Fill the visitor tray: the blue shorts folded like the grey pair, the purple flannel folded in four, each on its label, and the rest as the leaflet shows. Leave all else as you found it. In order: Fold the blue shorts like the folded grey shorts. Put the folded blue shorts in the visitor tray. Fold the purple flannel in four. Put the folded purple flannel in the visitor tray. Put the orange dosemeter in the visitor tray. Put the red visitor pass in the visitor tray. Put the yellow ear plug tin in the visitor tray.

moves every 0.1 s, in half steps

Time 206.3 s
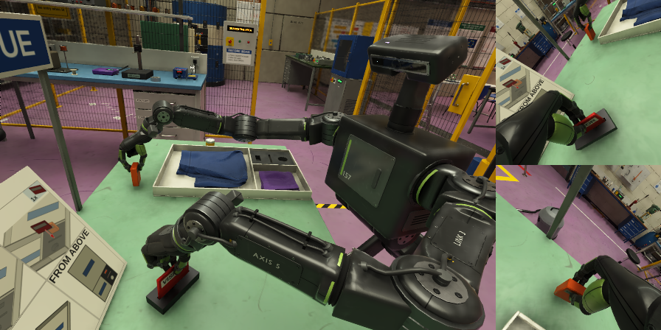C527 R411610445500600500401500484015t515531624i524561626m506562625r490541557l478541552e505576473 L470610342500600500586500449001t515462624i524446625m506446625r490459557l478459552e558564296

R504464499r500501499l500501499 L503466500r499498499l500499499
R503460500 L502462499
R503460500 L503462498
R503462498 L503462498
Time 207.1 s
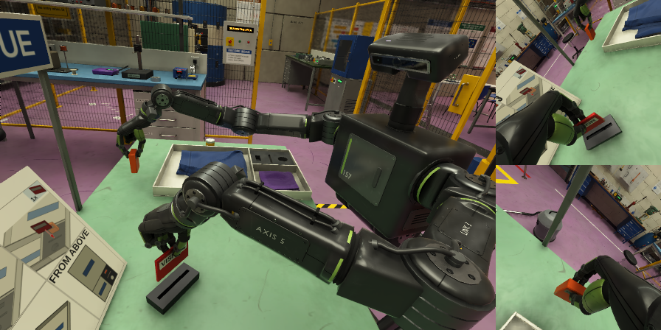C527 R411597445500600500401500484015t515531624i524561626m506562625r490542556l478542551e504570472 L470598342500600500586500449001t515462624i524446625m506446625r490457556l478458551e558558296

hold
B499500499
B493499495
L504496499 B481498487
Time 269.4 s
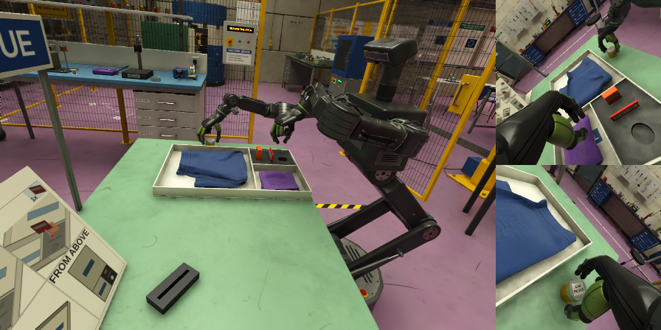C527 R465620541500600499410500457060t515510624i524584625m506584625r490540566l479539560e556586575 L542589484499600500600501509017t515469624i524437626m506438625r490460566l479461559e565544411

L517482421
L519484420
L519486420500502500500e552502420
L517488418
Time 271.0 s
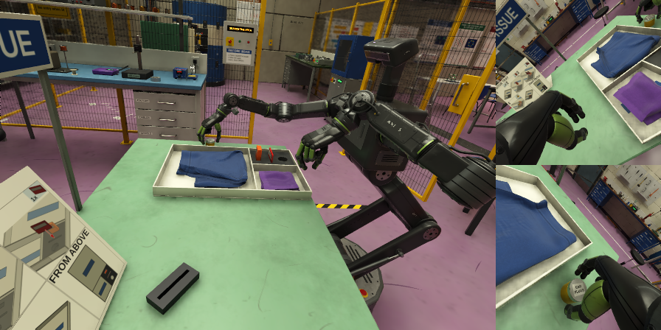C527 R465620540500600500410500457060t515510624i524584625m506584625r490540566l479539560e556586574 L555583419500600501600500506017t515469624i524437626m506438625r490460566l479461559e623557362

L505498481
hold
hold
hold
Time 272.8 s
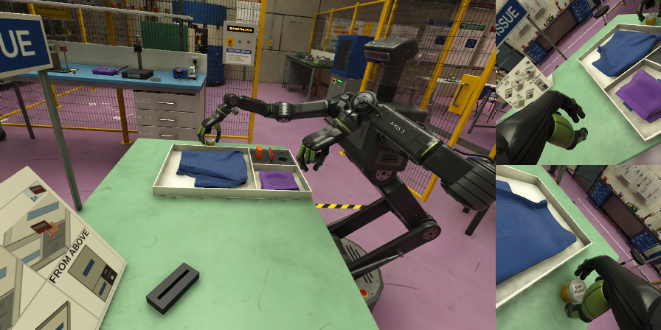C527 R465620540500600500410500457053t515513624i524581625m506581625r490540566l479539560e556586574 L555583417500600500600499507017t515469624i524437626m506438625r490460566l479461559e625558362

Rt500505500i500495500m500495500
Rt500504500i500495500m500495500
Rt500504500i500495500m500495500
Rt500504500i500495500m500495500
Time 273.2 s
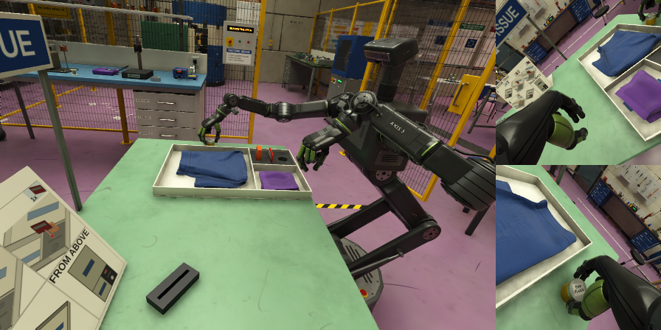C527 R465620540500600500410500457042t515518624i524575625m506575625r490540566l479539560e556586574 L555583417500600500600499507017t515469624i524437626m506438625r490460566l479461559e625558362

Rt500504500i500495500m500495500
Rt500499500i500495500m500501500
Ri500495500m500501500
Rt500505499i500498499m500497499
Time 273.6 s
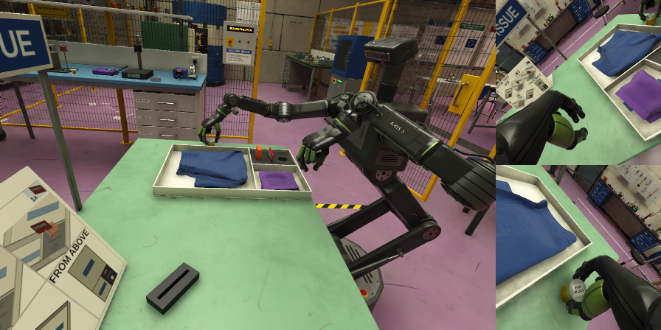C527 R465620540500600500410500457041t515517624i524571626m506575625r490540566l479539560e556586574 L555583417500600500600499507017t515469624i524437626m506438625r490460566l479461559e625558362

Rt501514498i499496499m500493499r500500497l500500498
Ri499497499m500494499l501500497
Rt501511498i499496499r500500497
Rt501512498i499494499m500494498r500500497l501501497
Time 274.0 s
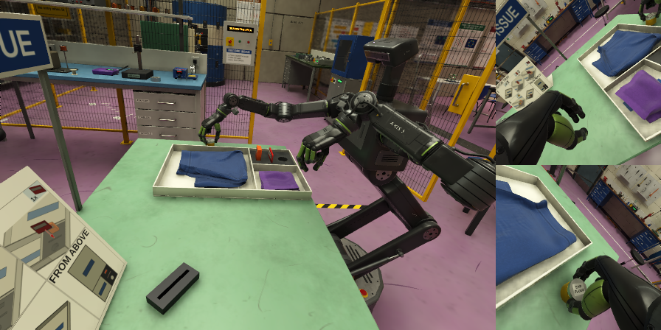C527 R465620540500600500410500457038t515520624i524572625m506573625r490540563l479539557e556586574 L555583417500600500600499507017t515469624i524437626m506438625r490460566l479461559e625558362

Rt501514498i499493499m500493498r500500497
Rr500500497l500500498
Rr500500497l500500498
R501486502l500500498
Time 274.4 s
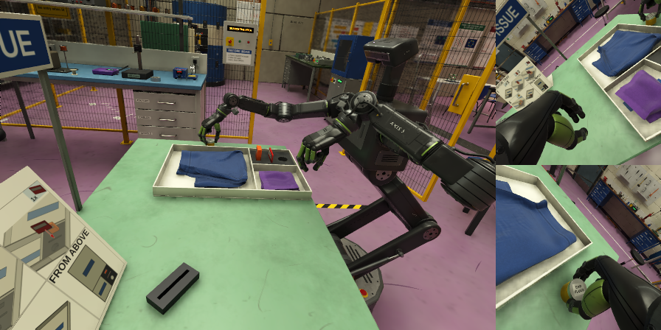C527 R465620540500600500410500457037t515520625i523571625m506573625r490540559l479540554e556586574 L555583417500600500600499507017t515469624i524437626m506438625r490460566l479461559e625558362

R501470502
R504452502501498502500r500501498l500501498
R508442501500496500500
R518440501500490500500
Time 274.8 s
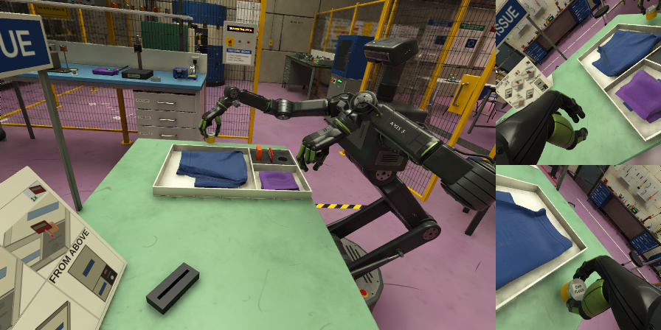C527 R465610540500600500411500455037t515520625i523571625m506573625r490541557l478541552e555582575 L555583417500600500600499507017t515469624i524437626m506438625r490460566l479461559e625558362

R532446503500486500500t500514497r499501499l500501499
R545456503502486499500
R554460501500486500500r500502499
R558468500500484500500t501516496i499492498m499492497
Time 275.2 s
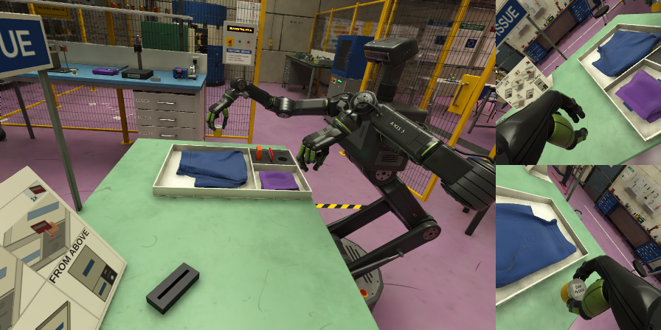C527 R475600540499600500416500445037t515520624i523571625m506573625r490542556l478542551e557581581 L555583417500600500600499507017t515469624i524437626m506438625r490460566l479461559e625558362

R560476499500482500500t501518496i499491498m499491498
R560482496499480498500t502520495m500490497
R562486495499478498500e521506534
R564488494502478499500
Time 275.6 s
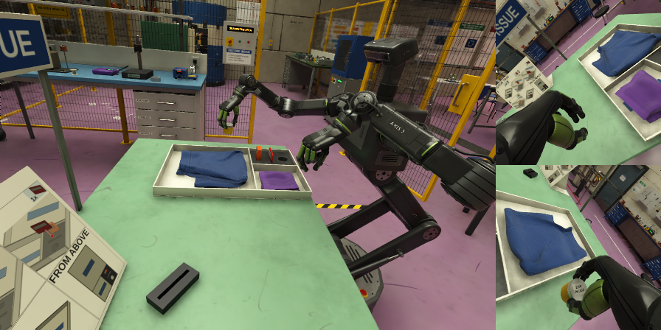C527 R488597539499600501426500433037t515520624i524571625m506573625r490543556l478542551e562583589 L555583417501600500600499507017t515469624i524437626m506438625r490460566l479461559e625558362

R565488493502478499500t501519496
R564490491499478498500
R563492489499480498500
R564492488499480498500
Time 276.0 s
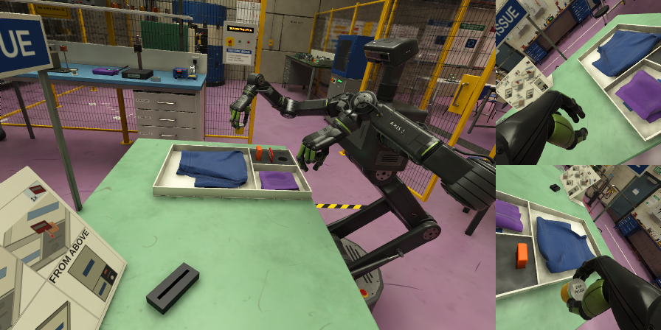C527 R502595537500600501437500422037t515520624i524571625m506573625r490543556l478542551e566585594 L555583417501600500600499507017t515469624i524437626m506438625r490460566l479461559e625558362

R563492487500480500500t501517496i499492498m500491497
R562494485500480500500t501519496i499491498
R562494485499478498500m499490497
R562496482499478498500t501515497i499493499m499492498
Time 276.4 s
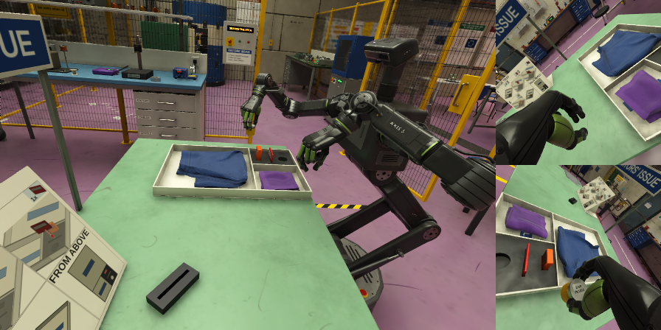C527 R515595534500600500450500413037t515520624i524571625m506573625r490543556l478542551e570587598 L555583417500600500600499507017t515469624i524437626m506438625r490460566l479461559e625558362

R562498479502478499500t501513497i499494498m500493498
R561498478502480499500
R560500476499480498500
R559504475499480498500i499494499
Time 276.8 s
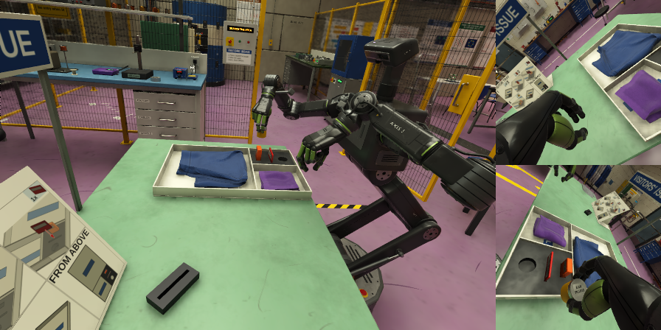C527 R528595528500600501464500407037t515520624i524571625m506573625r490543556l478542551e572588600 L555583417501600500600499507017t515469624i524437626m506438625r490460566l479461559e625558362

R558506473500480500500
R556506471500482500500
R555508470499482498500
R554510468499480498500
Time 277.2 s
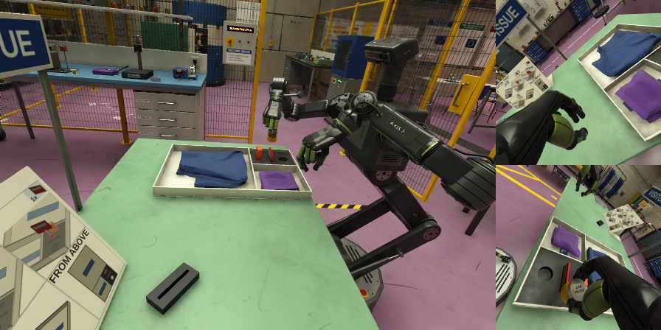C527 R540597522500600501477500403037t515520624i524571625m506573625r490543556l478542551e573591599 L555583417500600500600499507017t515469624i524437626m506438625r490460566l479461559e625558362

R553512467500480500500
R549516465500480500500
R542522463500478500500
R534530466500482500500
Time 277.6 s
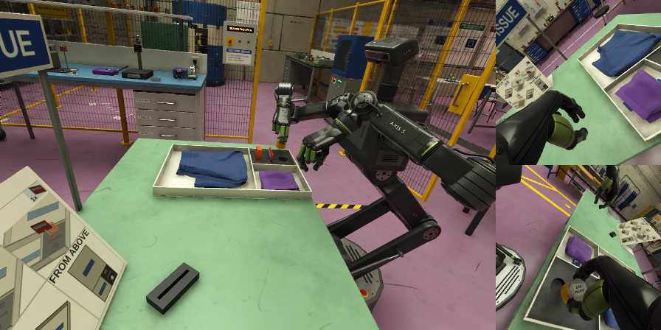C527 R549601514499600501493501400037t515520624i524571625m506573625r490543556l478542551e571594596 L555583417500600500600500507017t515469624i524437626m506438625r490460566l479461559e625558362

R525536473499488498500
R515534481499494498500
R510528487500496500500
R507518492
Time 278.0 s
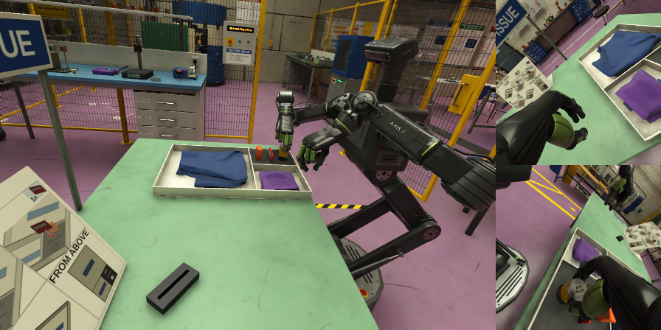C527 R552608510500600501498501400037t515520624i524571625m506573625r490543556l478542551e572598594 L555583417500600500600500507017t515469624i524437626m506438625r490460566l479461559e625558362

hold
hold
R501502502
R501508502
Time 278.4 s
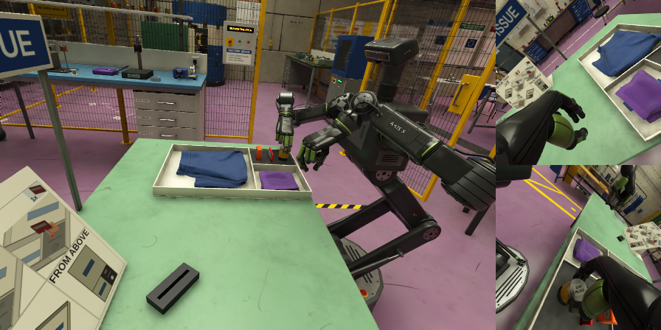C527 R553609510500600501498501400037t515520624i524571625m506573625r490543556l478542551e572599593 L555583417500600500600500507017t515469624i524437626m506438625r490460566l479461559e625558362

R504514502
R504514502
R501510502
R501508502
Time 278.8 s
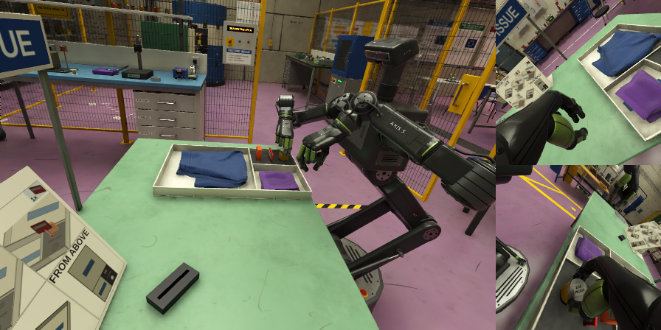C527 R553612510500600501498501400037t515520624i524571625m506573625r490543556l478542551e574600594 L555583417500600500600500507017t515469624i524437626m506438625r490460566l479461559e625558362

hold
hold
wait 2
R500500503
R498500504
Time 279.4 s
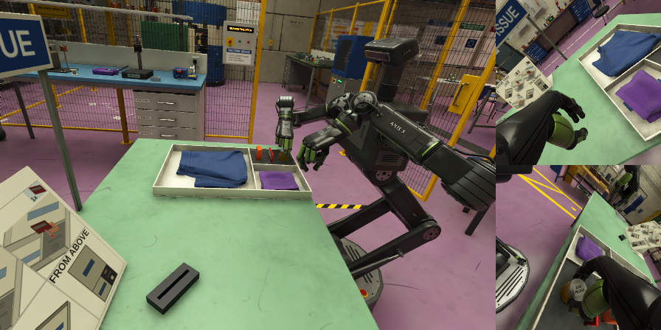C527 R553613510500600501498501400037t515520624i524571625m506573625r490543556l478542551e574601594 L555583417500600500600500507017t515469624i524437626m506438625r490460566l479461559e625558362

R500502503
R501502502
R501502502
R501504502
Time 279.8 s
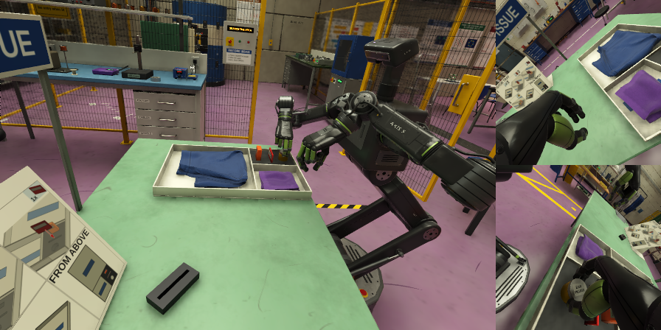C527 R553614510500600501498501400037t515520624i524571625m506573625r490543556l478542551e574601594 L555583417500600500600500507017t515469624i524437626m506438625r490460566l479461559e625558362

R501506502
R501506502
R501506502
R501506502
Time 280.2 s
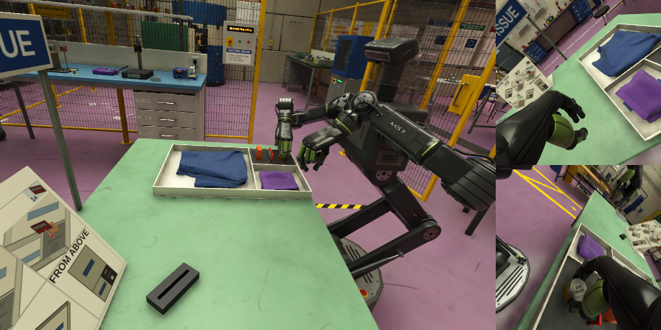C527 R553615510500600501498501400037t515520624i524571625m506573625r490543556l478542551e575601595 L555583417500600500600500507017t515469624i524437626m506438625r490460566l479461559e625558362

R501508502
R501508502
R501506502
R501504502
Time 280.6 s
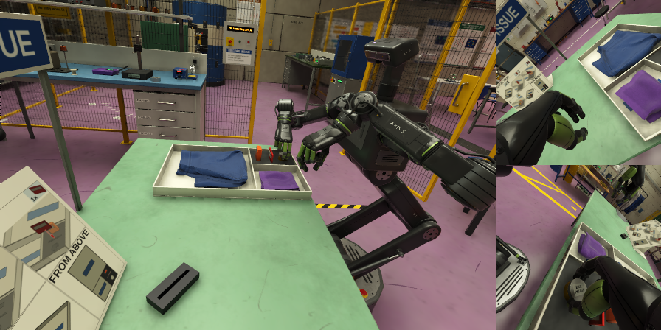C527 R553617510500600501498501400037t515520624i524571625m506573625r490543556l478542551e576602595 L555583417500600500600500507017t515469624i524437626m506438625r490460566l479461559e625558362

R501504502
hold
R501500502
R501502502
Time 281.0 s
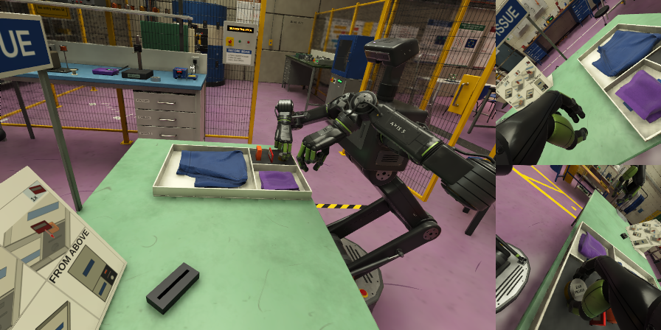C527 R553618510500600501498501400037t515520624i524571625m506573625r490543556l478542551e576603595 L555583417500600500600500507017t515469624i524437626m506438625r490460566l479461559e625558362

hold
R501498502t501515497m500492497
Rt502517497i499493499
hold
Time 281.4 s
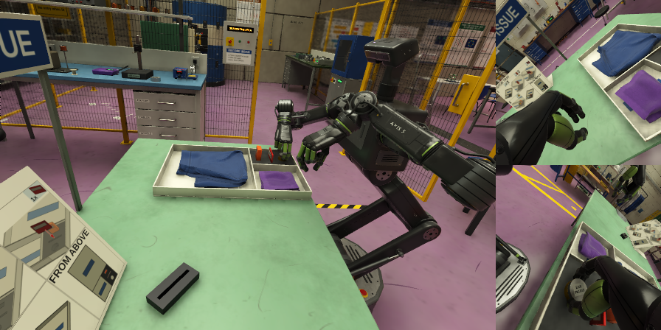C527 R553618510500600501498501400037t515520624i524571625m506573624r490543556l478542551e577603595 L555583417500600500600500507017t515469624i524437626m506438625r490460566l479461559e625558362

hold
Rt501517497
hold
Rt501515497i499494499m500492498 Lt500503500i500498500m500497500
Rt500507499i500497499m500496499 Lt500514500i500486500m500485500
Rt500499500i500501500m500501500 Lt500526500i500477500m500475500
